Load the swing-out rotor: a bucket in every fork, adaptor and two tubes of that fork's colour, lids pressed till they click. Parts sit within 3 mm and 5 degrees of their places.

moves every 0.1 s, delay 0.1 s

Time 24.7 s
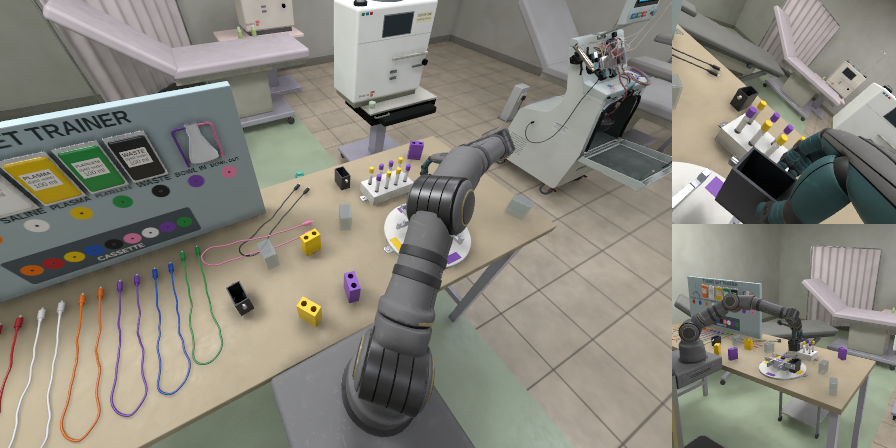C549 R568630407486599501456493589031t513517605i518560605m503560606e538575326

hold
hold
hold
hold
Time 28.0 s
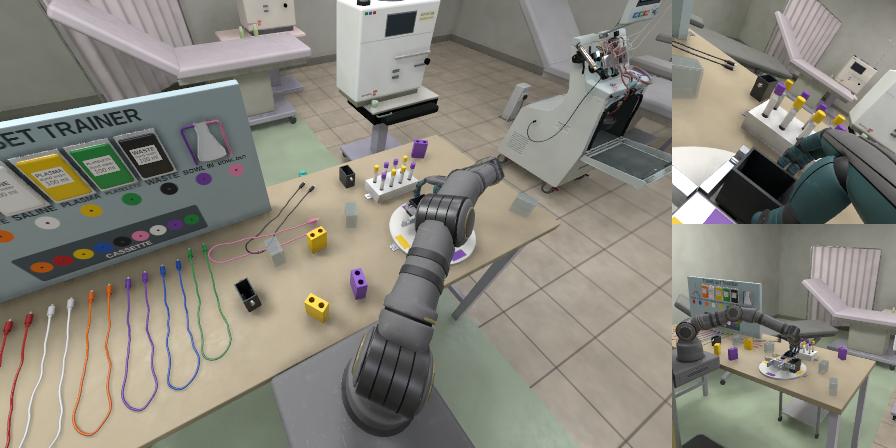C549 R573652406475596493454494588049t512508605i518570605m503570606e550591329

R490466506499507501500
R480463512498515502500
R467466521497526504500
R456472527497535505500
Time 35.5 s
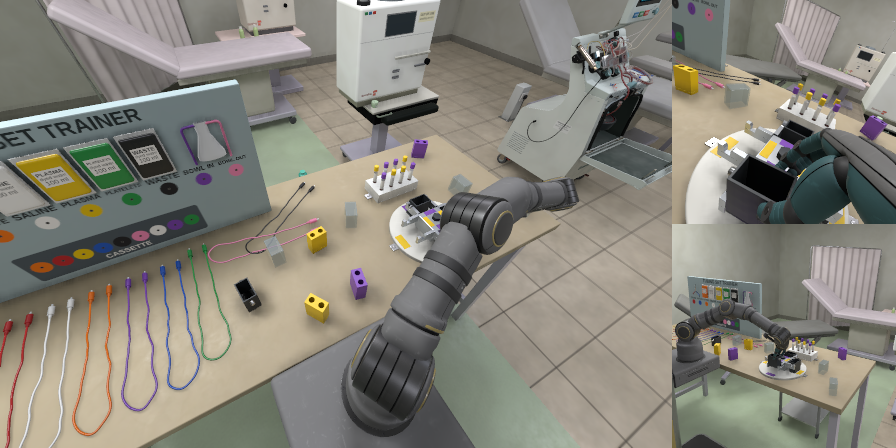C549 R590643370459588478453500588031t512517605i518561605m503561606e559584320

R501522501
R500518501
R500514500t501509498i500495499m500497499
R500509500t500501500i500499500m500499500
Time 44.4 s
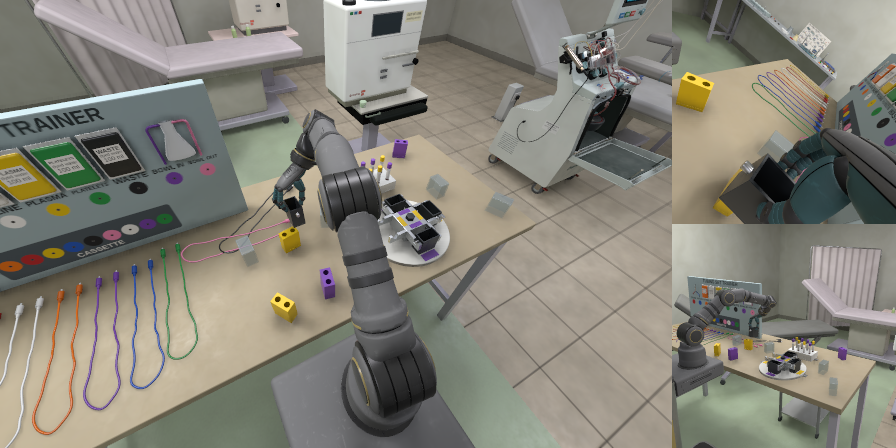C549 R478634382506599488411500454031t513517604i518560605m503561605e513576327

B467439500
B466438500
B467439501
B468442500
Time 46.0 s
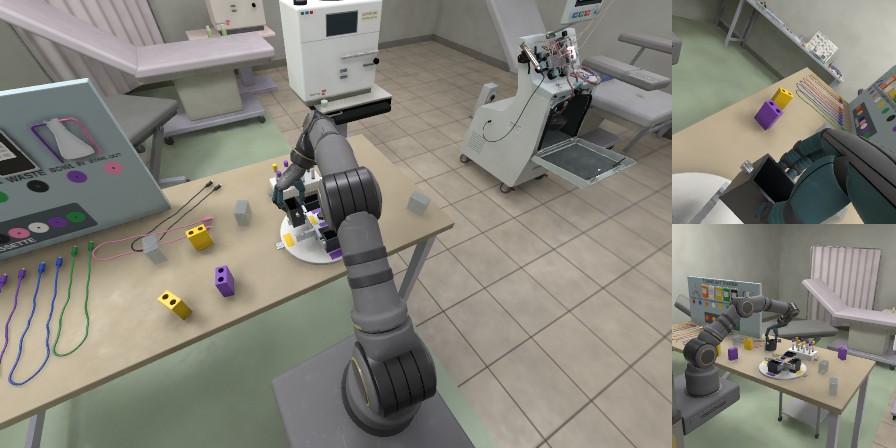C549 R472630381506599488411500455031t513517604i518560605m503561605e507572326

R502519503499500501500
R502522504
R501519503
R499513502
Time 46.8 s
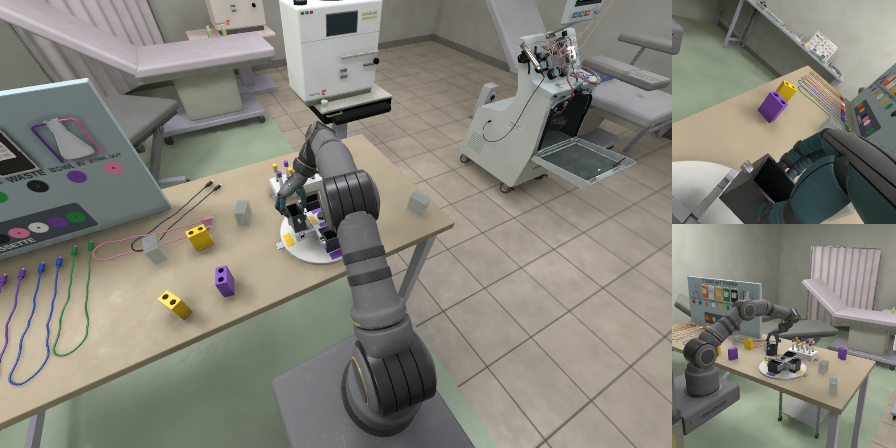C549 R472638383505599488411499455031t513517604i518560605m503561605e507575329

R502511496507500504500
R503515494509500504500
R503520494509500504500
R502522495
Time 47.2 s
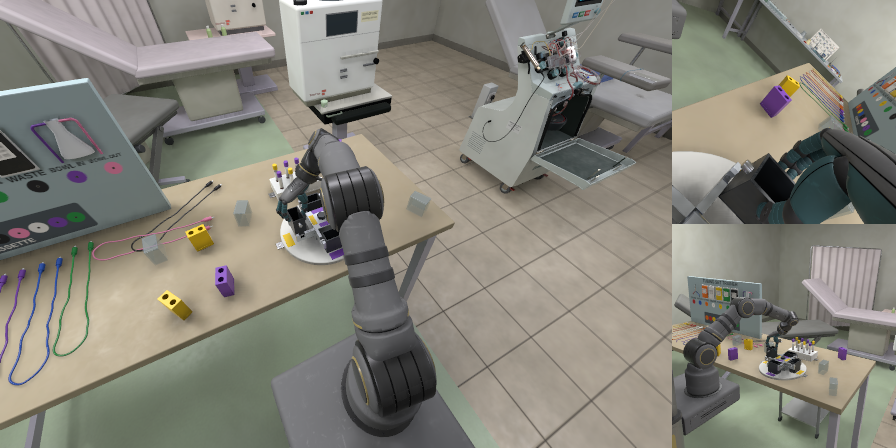C549 R473642382500600496411499455031t513517604i518560605m503561605e508571326

R501523498
R501520499
R501516500t500512498i499492498m501495498
R501511500t500504500i500497500m500498500
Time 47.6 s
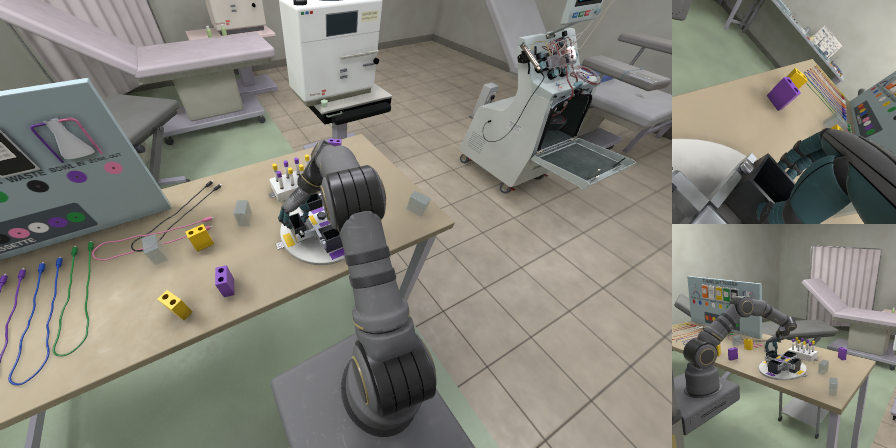C549 R473648381499600499411499455031t513517604i518560605m503561605e508571326

R500507500t500499500i500501500m500501500
Rt500499500i500502500m500502500
Rt500499500i500502500m500502500
Rt500498500i500502500m500503500
Rt500495500i500506500m500506500
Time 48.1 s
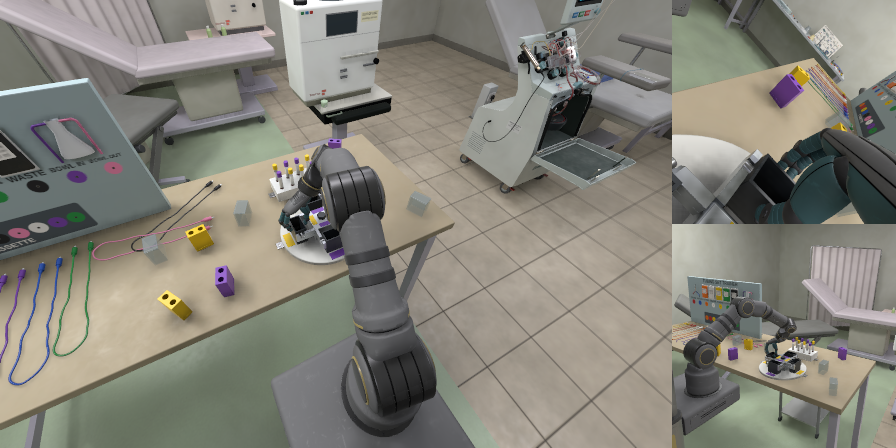C549 R473650381499600499411499455035t513514605i518562605m503562605e508572326

Rt500493500i500508500m500507500
Rt500495500
Rt500498500
Rt500503500i500499500m500498500
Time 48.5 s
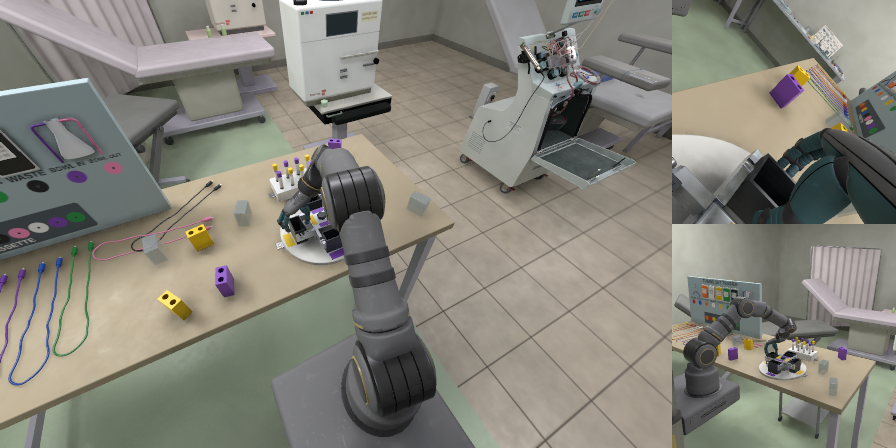C549 R473650381499600499411499455049t512508605i518570606m503569605e508572326

R500494500t500504500m500499500
R500484499t500501500i500500499
R493478494500499500500t500502500i500499500m500499500
R483478486500496500500t501508499i500495499m500496499
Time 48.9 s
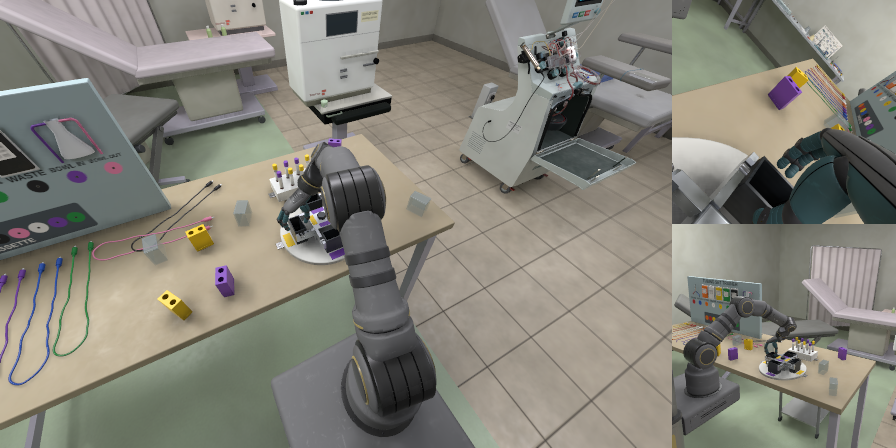C549 R473648381499600499411499455045t513511605i518569605m503568606e508571326

R468484473500493500500t500500499i500499500m500499500
R453489460500489500500t500499500i500499500
R443494452500487500500m500501500
R438497447500485500500e477490478
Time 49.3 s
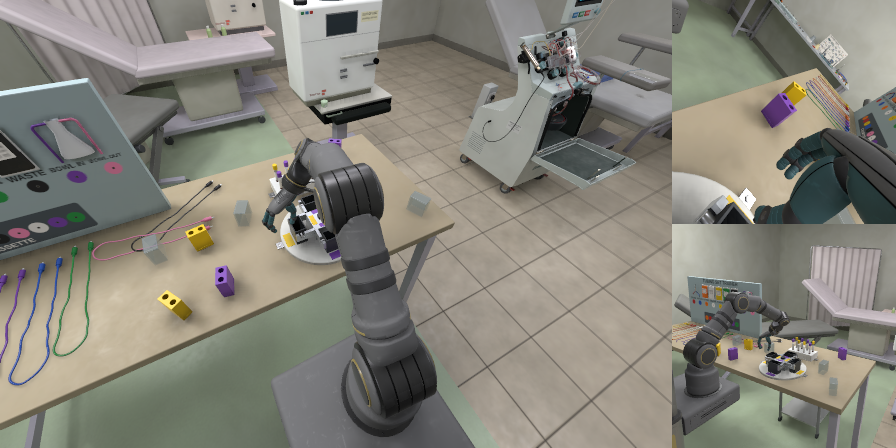C549 R462642372499600499415499448042t513513604i518567605m503567605e506567321

R437499446500485500500
R436500445500485500500
R436501445500485500500
R436501445500485500500
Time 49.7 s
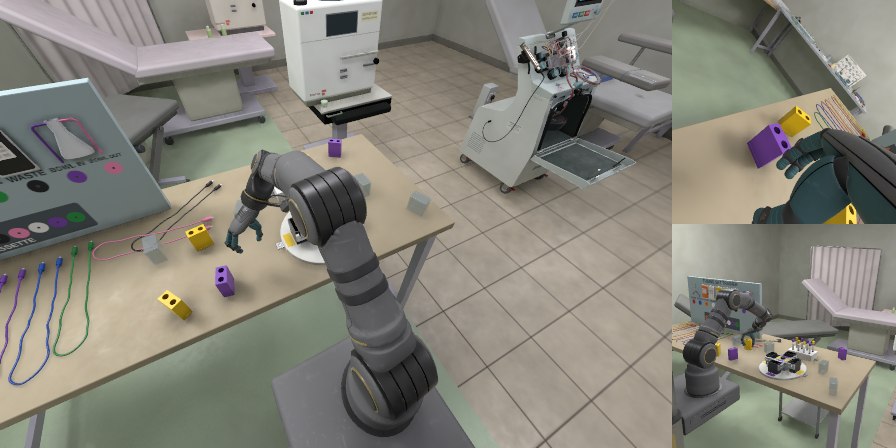C549 R442641355500600499425499434043t513512605i518567605m503567605e499564315

R435502445500485501500
R436502446500485501500
R437502446501485501500
R438502447501486500500
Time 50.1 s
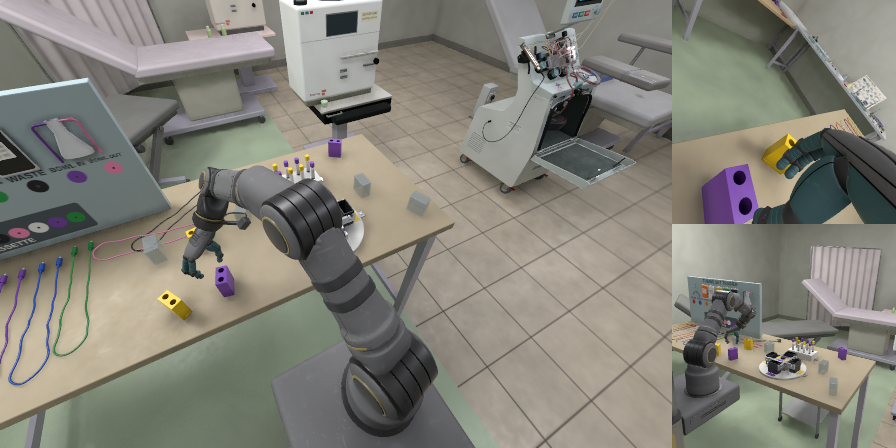C549 R419642336500600500439500421043t513512605i518567605m503567605e488568311

R447502454500488500500
R458502464500490500500
R474501477
hold
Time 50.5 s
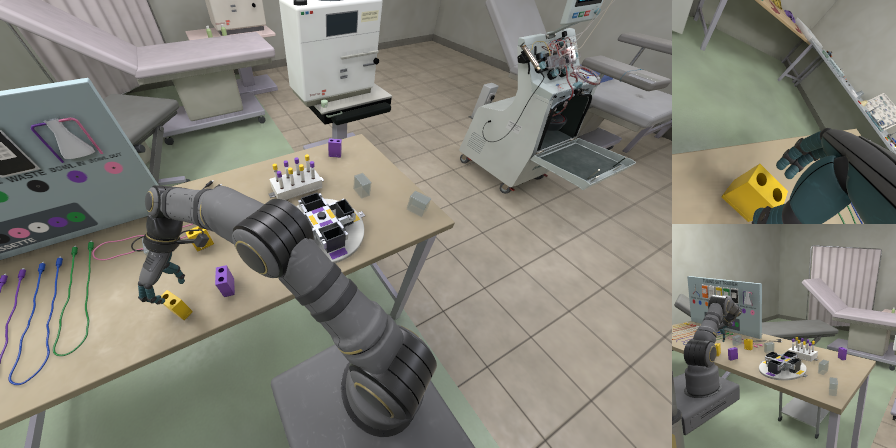C549 R404642323500600500449500414043t513512605i518567605m503567605e479575308

R495501496500499501500
hold
hold
hold
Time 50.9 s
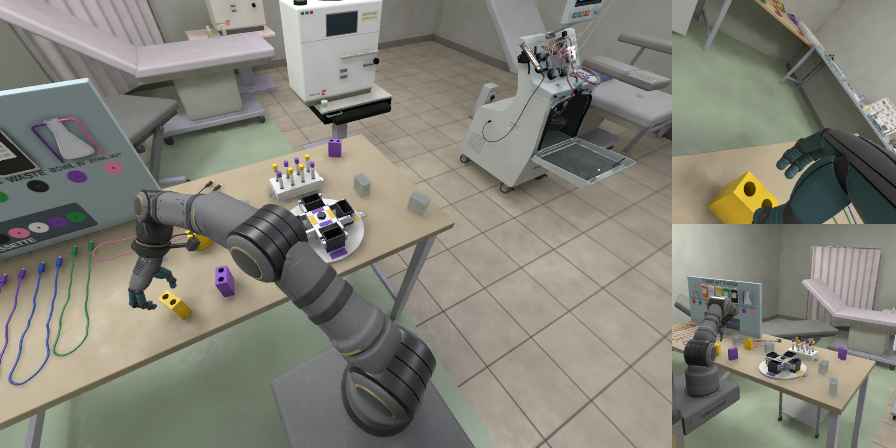C549 R402642322500600500450500414043t513512605i518567605m503567605e478575308

hold
R502509502
R503516503
R502522503e494507501
R502523502500499499500t500503500i500497500m500497500
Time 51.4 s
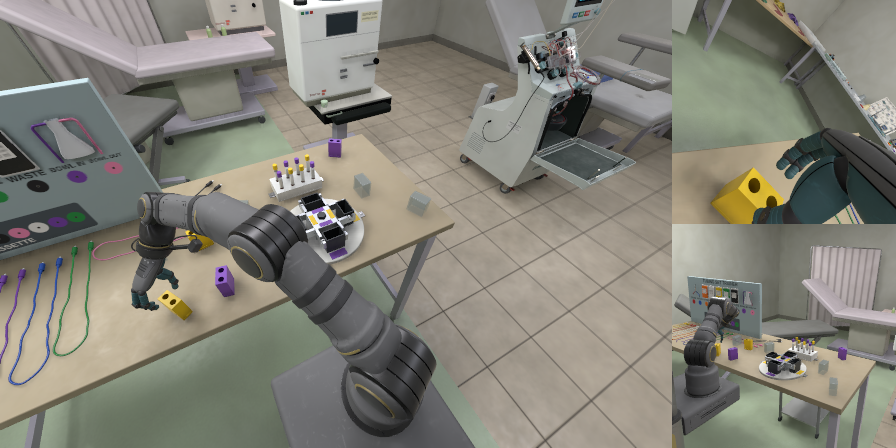C549 R402645322500600500449500414043t513512605i518567605m503567605e478576308

R501517501t500509500i500492500m500492500
R501511500t500512500i500488500m500488500
R500505501500500500500t500512500i500488500m500488500
Rt500502500i500499500m500499500
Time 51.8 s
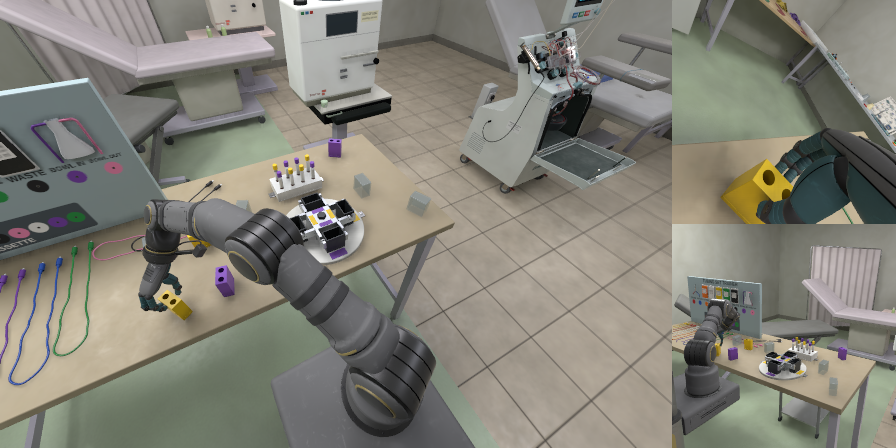C549 R403650322500600500450500413026t513520605i518558605m503558605e476578309

Rt501507498i500497499m500500499
Rt501514496i499494498m500498498
Rt501516495i499491497m500495498
R501501500t501516496i499488497m500493498
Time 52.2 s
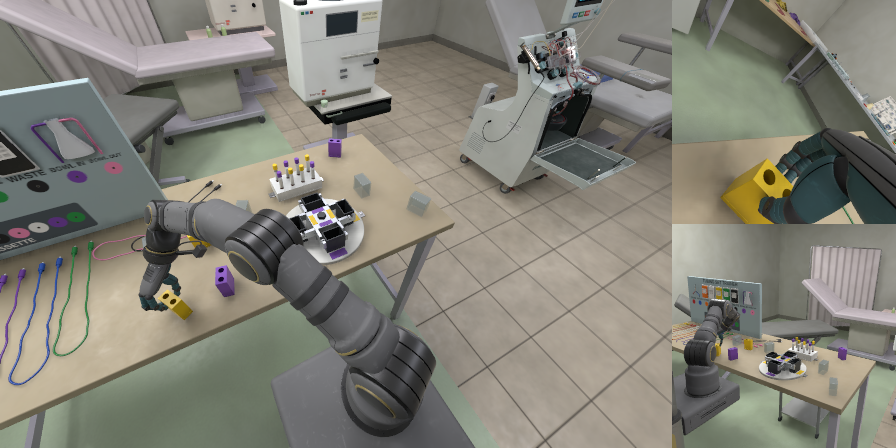C549 R403650323500600500450500413024t513522604i517558605m503558605e476578309

Rt501515496
hold
Ri500489497
R501494500
R501482501
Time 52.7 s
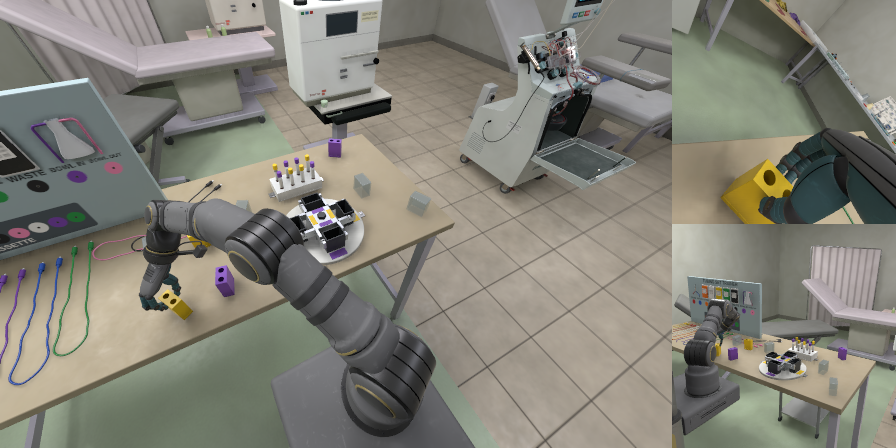C549 R403650323500600500450500413023t513522604i517557605m503557605e476578309

R507467506500502500500
R518455515500504500500
R531451526500507500500
R545456537500510500500
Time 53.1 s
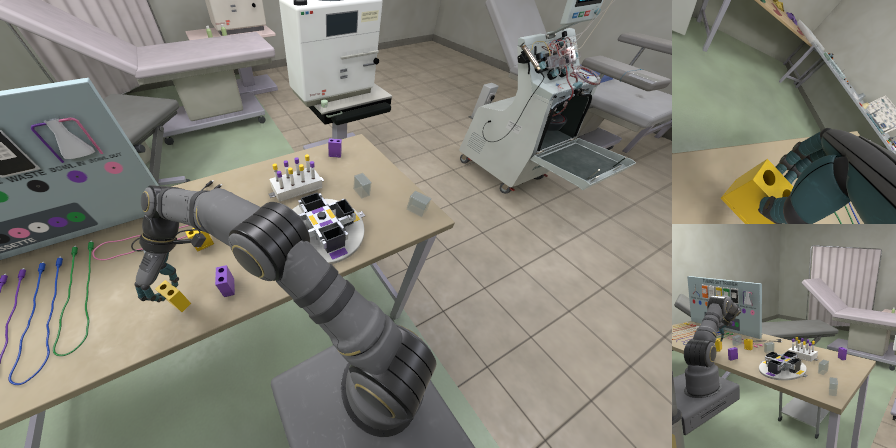C549 R407637326500600500447500415023t513522604i517557605m503557605e481572308

R554466545500513500500
R560475550500514500500
R562483552500515500500
R564489553499515500500
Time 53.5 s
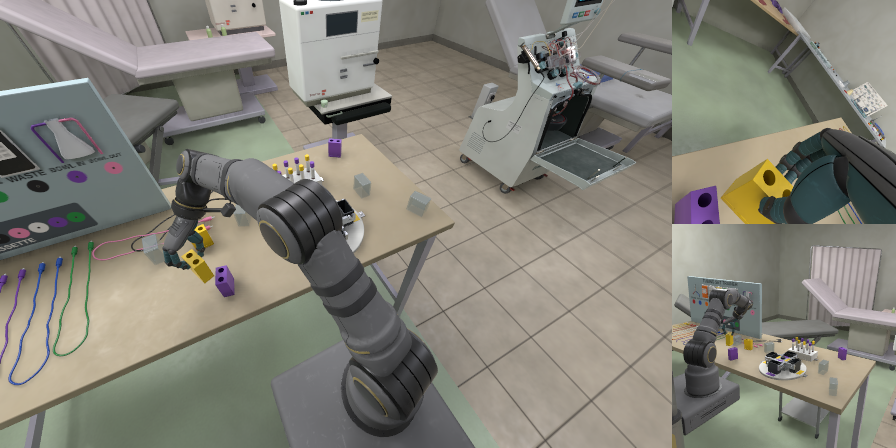C549 R425627341500600500435500424023t513522604i517557605m503557605e493563309

R565494553499515500500
R565498554500515500500
R565500554500515499500e519499511
R564503554500515499500
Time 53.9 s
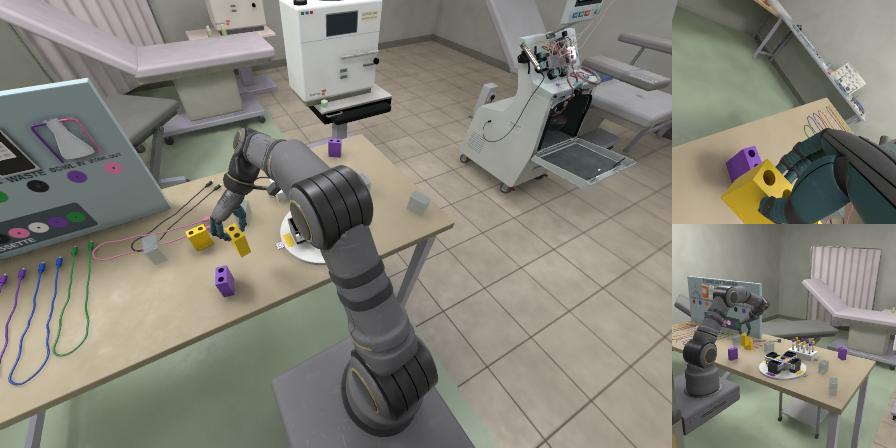C549 R446626358499600500423499436023t513522604i517557605m503557605e502561312

R564505554500515499500
R563508553500515500500
R556510546500513500500
R544512536500510500500
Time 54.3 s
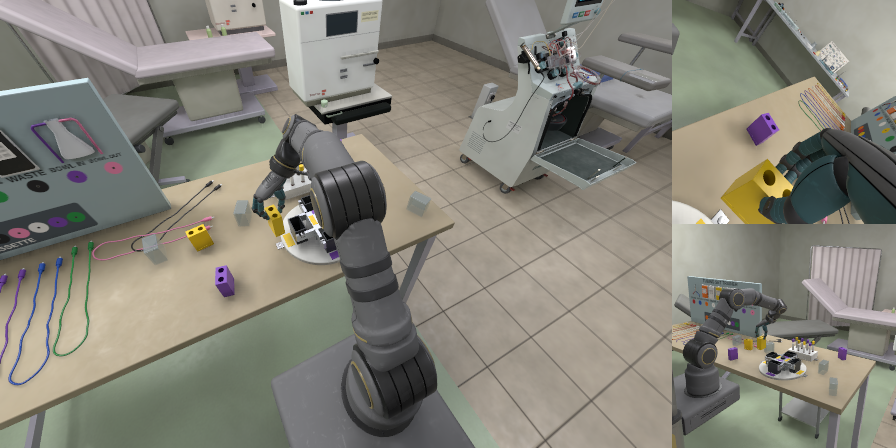C549 R463627373500600500414499448023t513522604i517557605m503557605e506562316

R529511524
R515508513501504500500
hold
hold
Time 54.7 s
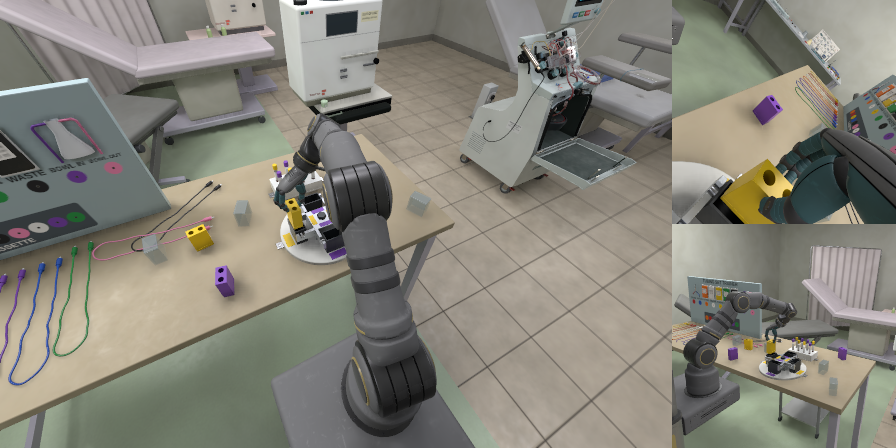C549 R473630381500600500411499455023t513522604i517557605m503557605e509566321

hold
R500500500
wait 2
R501507500499499499500
R501514501499498499500t500515496
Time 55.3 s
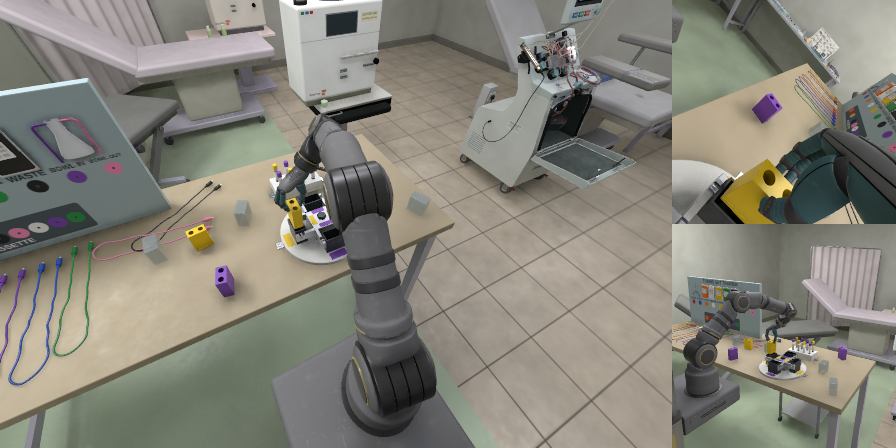C549 R473630381500600500411500455023t513522604i517557605m503557605e509565321

R501526501
R500534501499499499500
R500538500
R500536500t500512497i500492498m501496499
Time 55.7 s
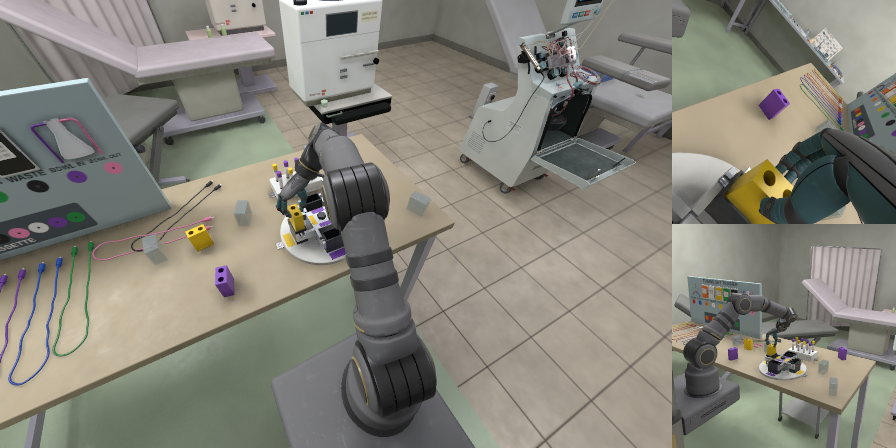C549 R473638382501600499411500454023t512522604i517557605m503557605e509568323

R501526500t500504499i500497499m500499499
R501516500t500499500i500501500m500501500
Rt500499500i500502500
Rt500498500i500502500m500502500
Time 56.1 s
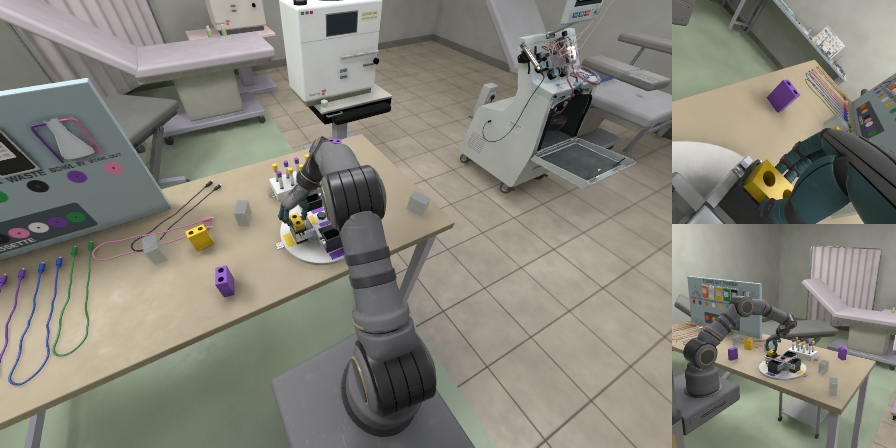C549 R473646381501600499411500454026t512520605i518558605m503559605e508571326

Rt500498500i500502500m500502500
R500501500t501494500i500505500m500506500
Rt501492500i500507500m500507500
hold
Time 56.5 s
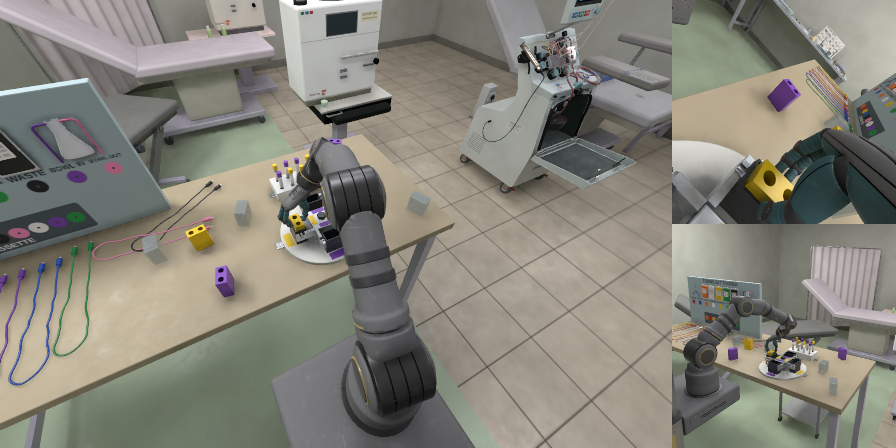C549 R473646381501600499411500454033t512517605i518562605m503562605e508571326

Rt500496500i500504500
Rt500501500i500499500m500499500
R500494500t500501500i500501500m501500500
R500484500t500501500
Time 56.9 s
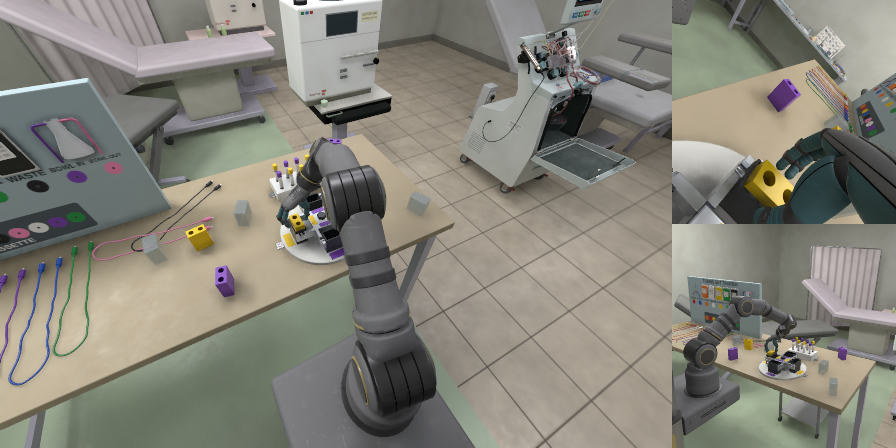C549 R473646381501600499411500454041t512512605i518566605m503566605e508571326

R496478496t500499500i500501500m500501500
R490479490500501500500
R477485478500503500500e492481479
R463492464500505500500
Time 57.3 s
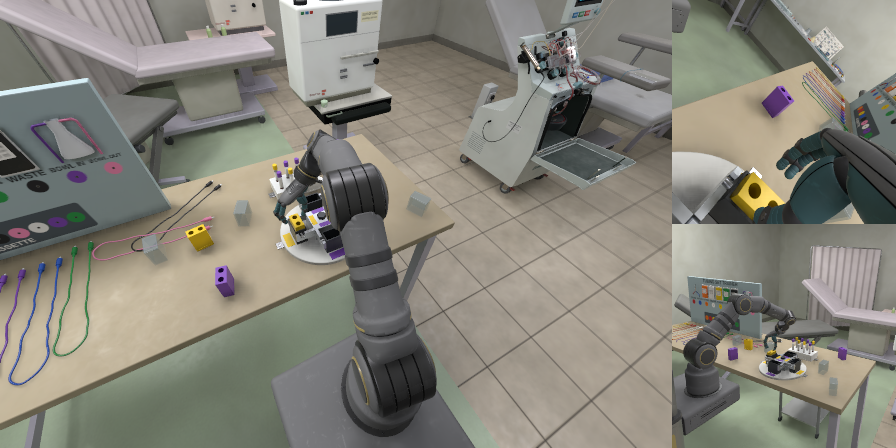C549 R471640380501600499411500454042t512512605i518567605m503567605e508568324

R451499453500507501500
R444503446500508501500
R441507443500509501500
R440508441501508500500
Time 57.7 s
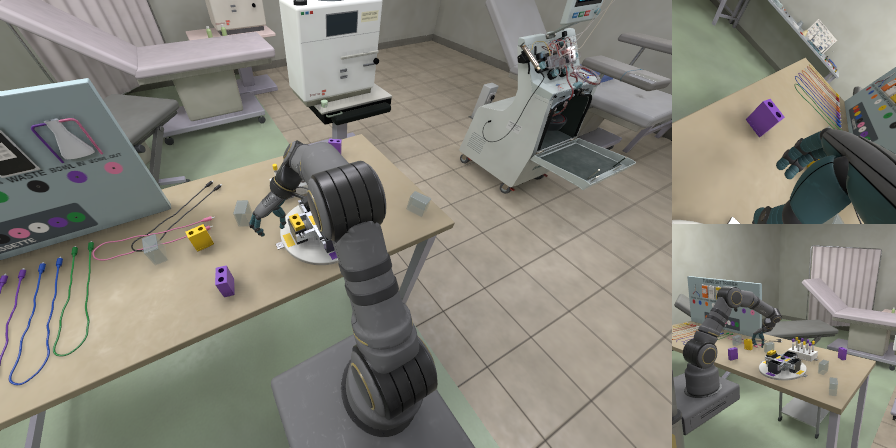C549 R456639366500600499408500461042t512512605i518567605m503567605e505561314

R441509442501508500500
R442508443501508500500
R450507450500507501500
R460505461500506501500
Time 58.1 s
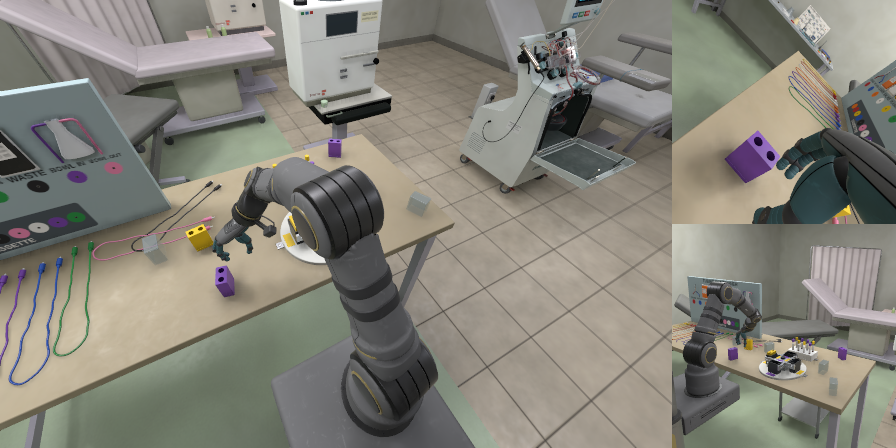C549 R437641347501600500405501470042t512512605i518567605m503567605e502556305

R474503474
hold
hold
R499501499
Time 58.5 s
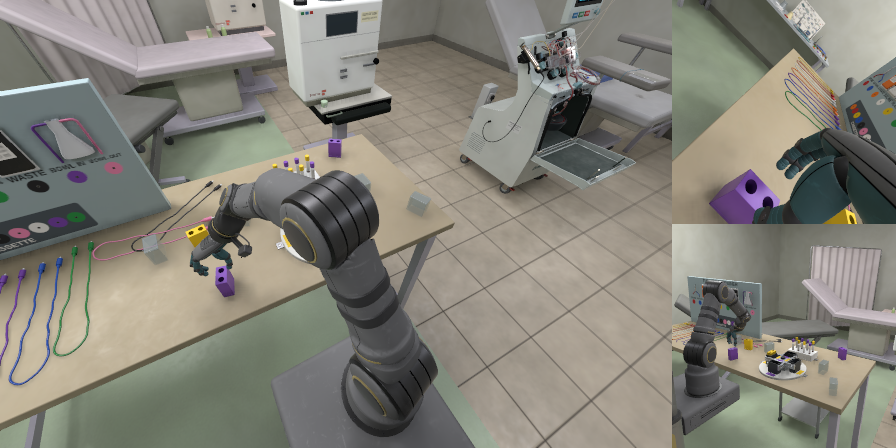C549 R428642339500600500404500474042t512512605i518567605m503567605e500555301

hold
hold
R501509501
R502517502500501500500
R502523502
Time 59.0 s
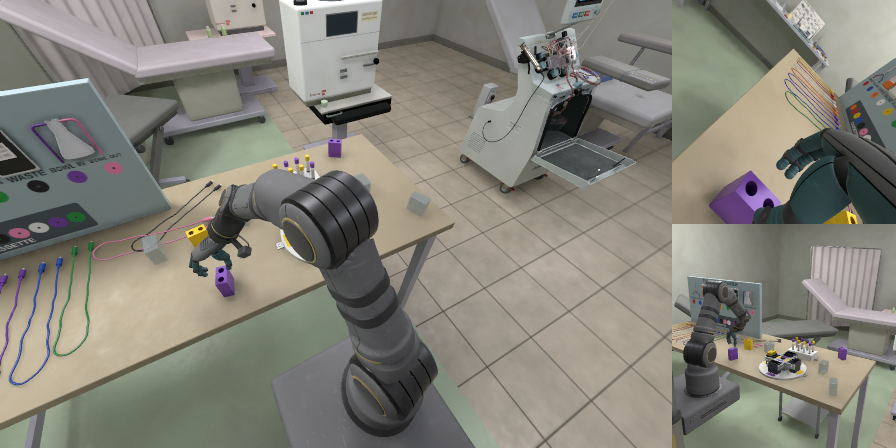C549 R428644339500600500404500474042t512512605i518567605m503567605e499556301

R502523502t500503500i500497500m500497500
R501518501t500509500i500492500m500492500
R500511500t500512500i500488500m500488500
Rt500512500i500488500m500488500
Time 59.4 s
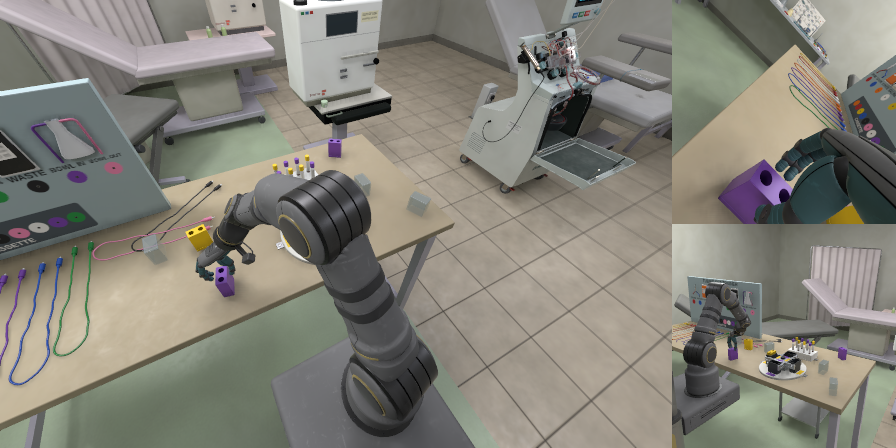C549 R429650339500600500403500474033t513516605i518562605m503562605e498557303

Rt500502500i500498500m500499500
Rt501507498i500497499m500500499
Rt502514495i500494497m500498498
Rt502516495i499491497m500496498
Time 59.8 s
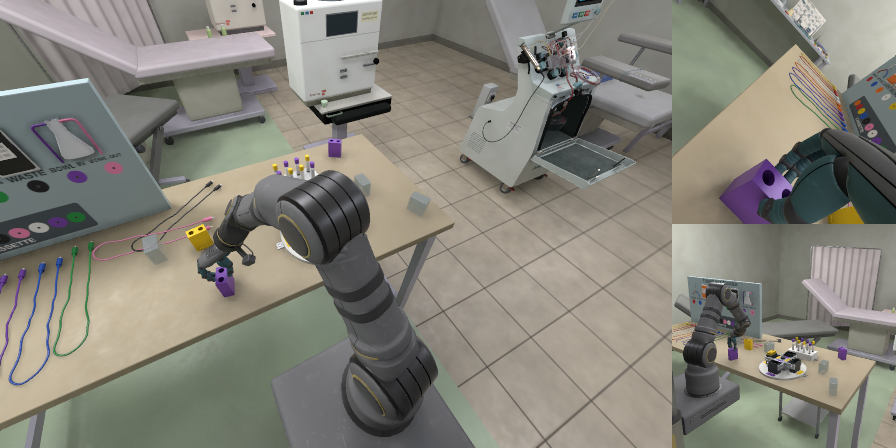C549 R429650339500600500403500474024t513521604i518558605m503558605e498557304

Rt501516496i499489497m500493498
R501496501t501515496
R502488503500501500500
R509479510500505500500
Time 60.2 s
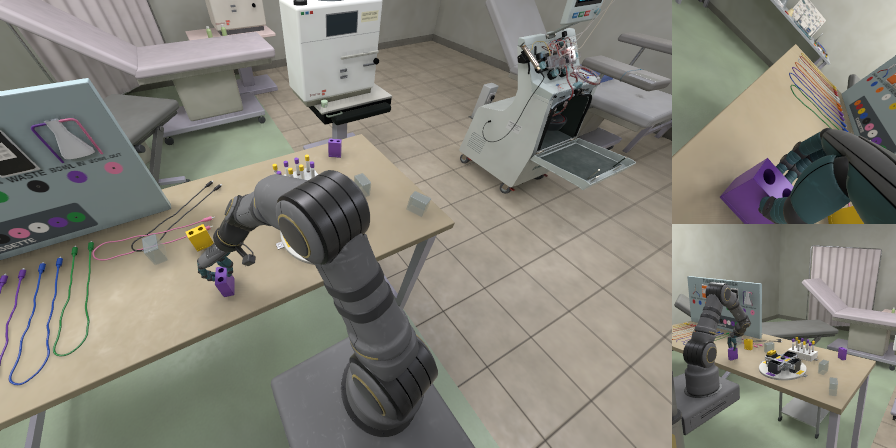C549 R429650339500600500403500475023t513522604i517557605m503557605e498557304

R519473520500512500500
R531471532499521500500
R542471541500528500500
R550471544500532500500
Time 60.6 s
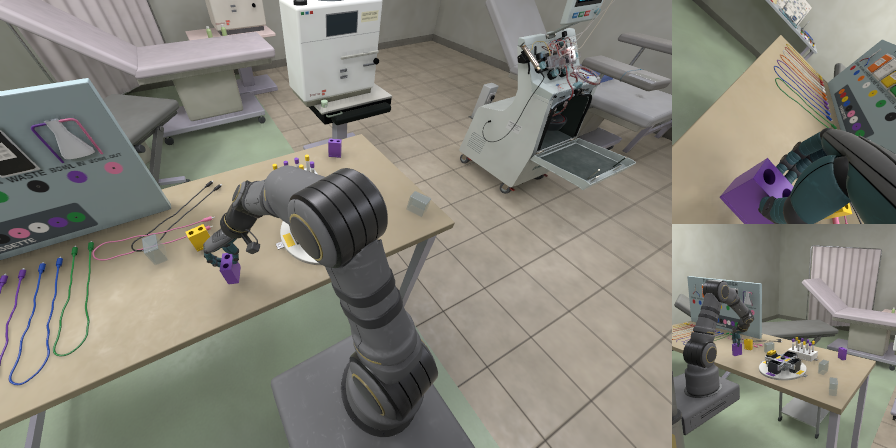C549 R435641346500600500401500489023t513522604i517557605m503557605e502554301

R555472544500534500500
R559472541500535500500
R562474538500536500500
R565475533500536500500
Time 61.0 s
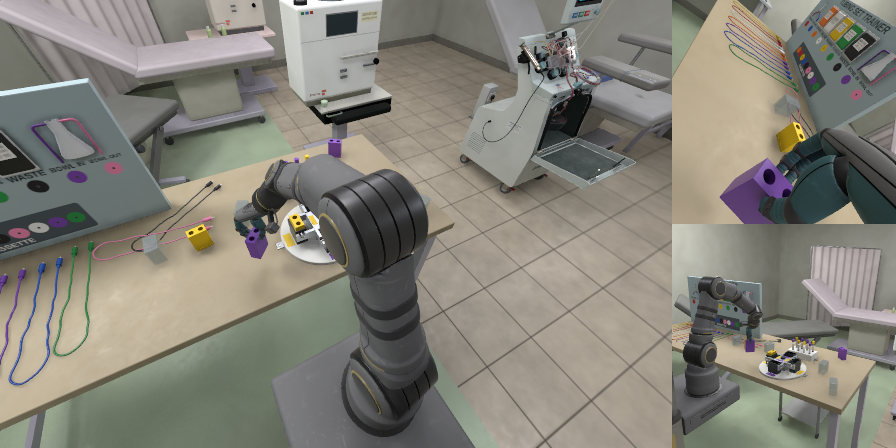C549 R455631361500600500405500531023t513522604i517557605m503557605e512549293

R567477530500536500500
R570482525500536500500
R572487521500537499500
R572496516500536499500t500515496
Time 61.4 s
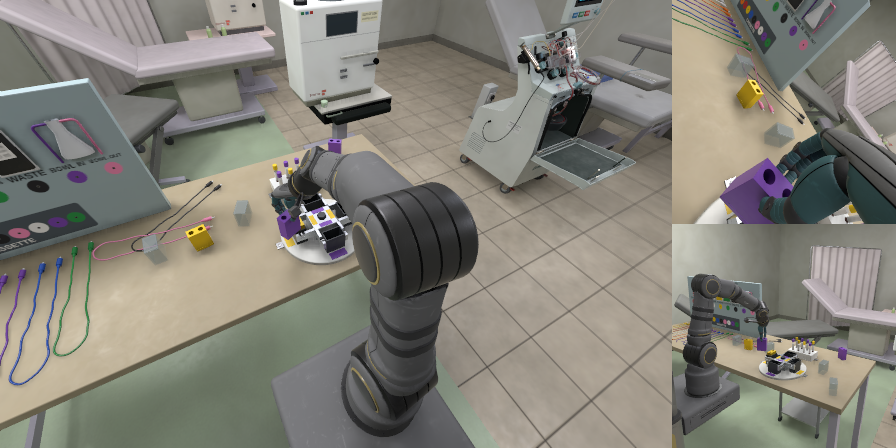C549 R477624369499600500425500566023t513522604i517557605m503557605e520547286

R569507512500534499500
R557517507500528500500
R542522504500520500500
R525520502500512500500
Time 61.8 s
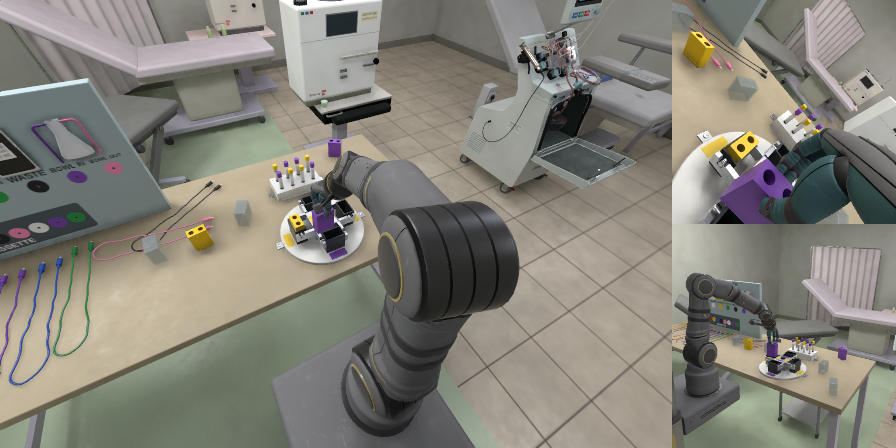C549 R496627372499600500451500587023t512522604i517557605m503557605e523546282

R513513501
R505507501500502499500
hold
hold
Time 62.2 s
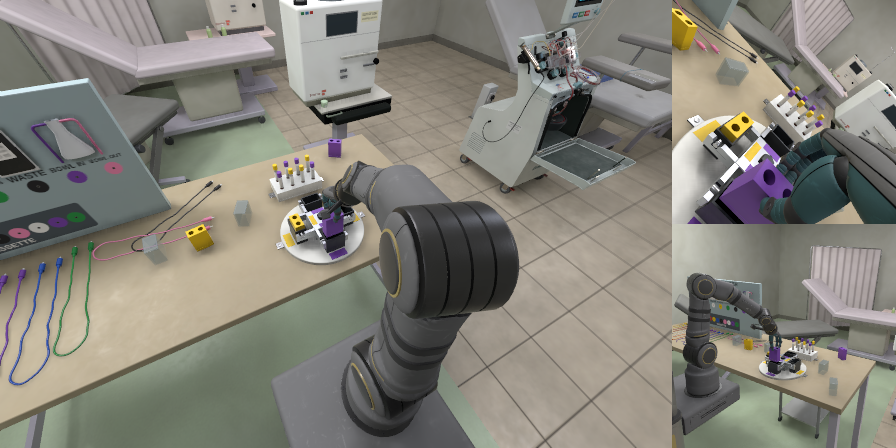C549 R500630372500600500455500589023t512522604i517557605m503557605e523546282

hold
R500507500
R500514500501499500500
R500526500
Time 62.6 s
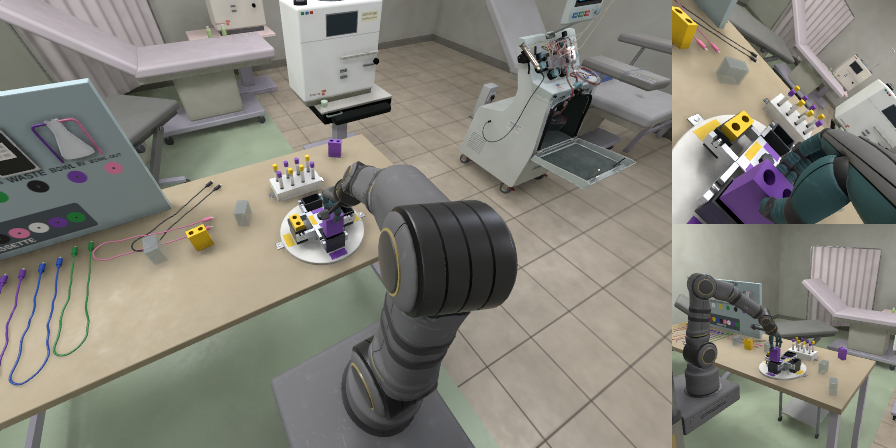C549 R500631373500600500455500589023t512522604i517557605m503557605e523546283

R500534500
R500539500
R501538500t500512497i500492498m501496499
R501528500t500504499i500497499m500499499
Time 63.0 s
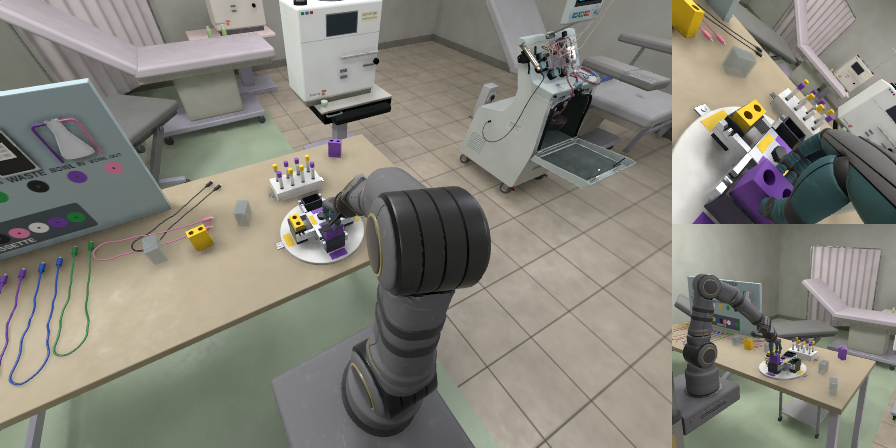C549 R499641373500600501454499589023t512522604i517557605m503557605e520547287

R501517501t500499500i500501500m500501500
Rt500499500
Rt500498500i500502500m500502500
Rt500498500i500503500m500503500
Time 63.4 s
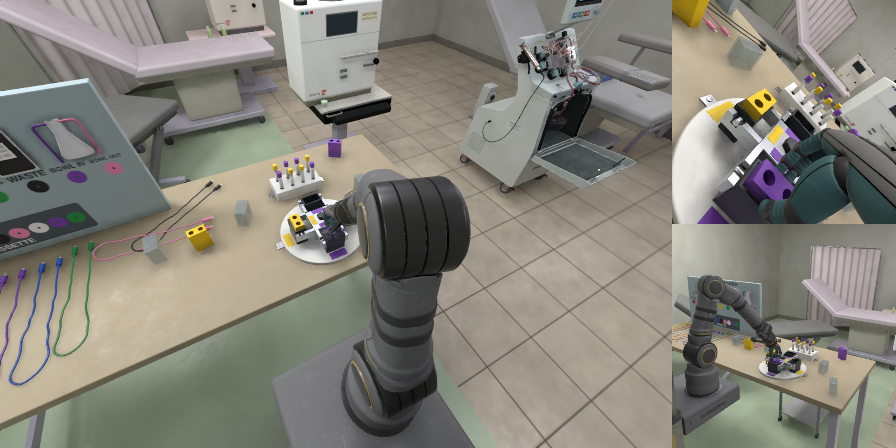C549 R500646373500600501455499589027t512520604i517558605m503559605e519548292

Rt500494500i500506500m500506500
Rt501493500i500507500m500507500
Ri500506500
hold
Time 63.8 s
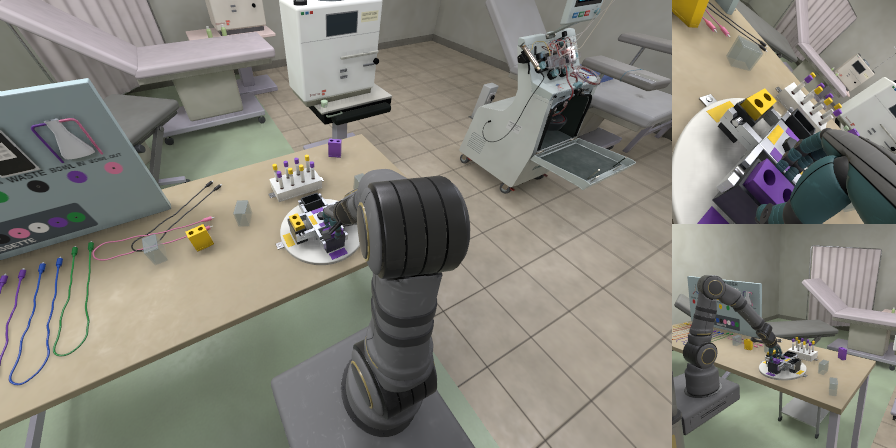C549 R500646373500600501455499589040t512513604i517566605m503566605e519548292

R500501500t500499500i500501500
R500493500
R500483500
R494479502
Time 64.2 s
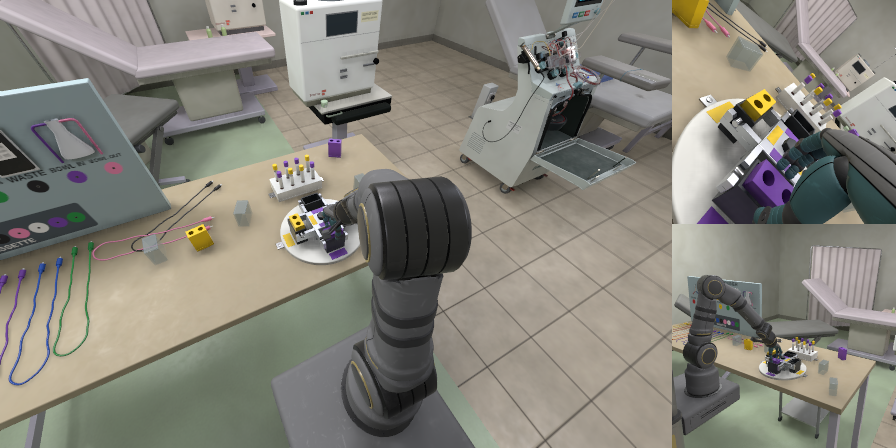C549 R500644373500600501455499589042t513512604i517567605m503567605e519548290

R485481504m501500500
R466487508500499500500
R447491512500498500500
R432495515
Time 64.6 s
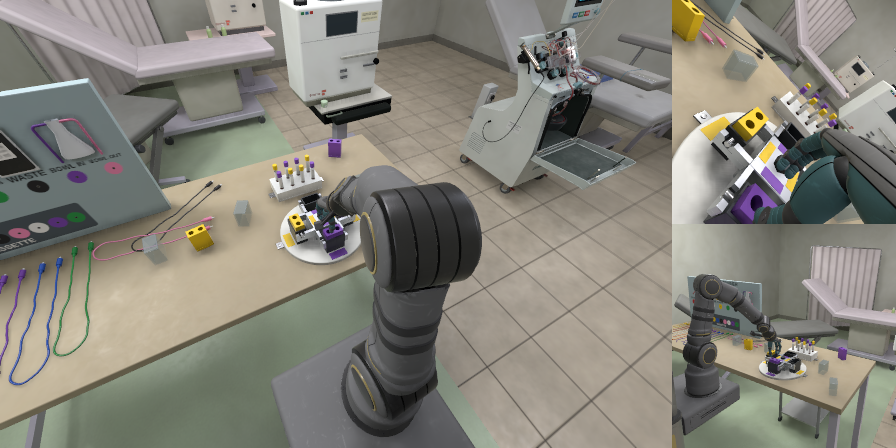C549 R494639374500600501454499589042t512512604i517567605m504567605e519547289

R423498515500497500500e464510518
R419500514
R417501512500497501500
R416502509500497501500
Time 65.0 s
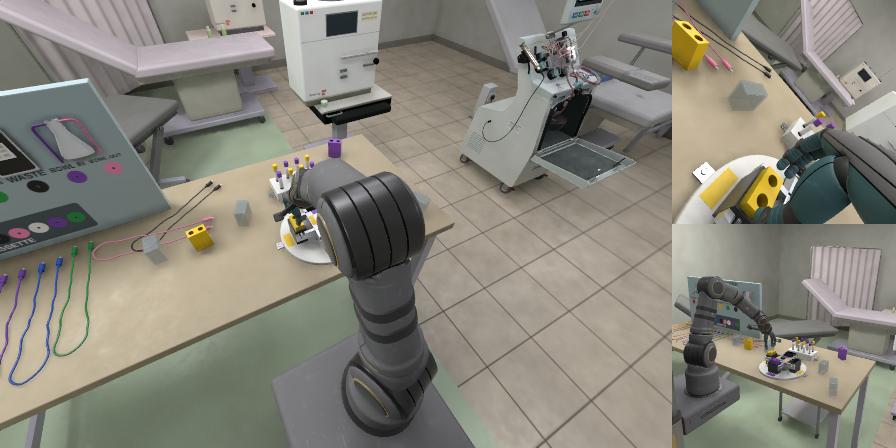C549 R470638379501600500451500587042t512512604i517567605m504567605e509550294

R416503507500497501500
R416503503500497500500
R416504501500496500500
R417505497500496501500
